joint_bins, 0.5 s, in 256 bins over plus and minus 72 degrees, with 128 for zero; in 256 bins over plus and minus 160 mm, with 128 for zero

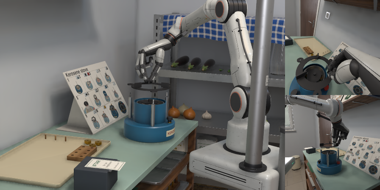R joints 24 21 87 19 96 -113, 607 -49 244, -13 27 -95, 61 78 13, 0, tips 21 57 176, 33 78 178, 8 77 177, -15 61 79, -31 60 72. Torso joints 457. Base. Camera -789 1433 607, 68 -70 -21, -72 -70 2

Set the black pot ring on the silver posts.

128 128 132 130 125 126 1 128 128 128 128 128 128 128 128 128 128 128 128 128 128 128 128 128 128 128
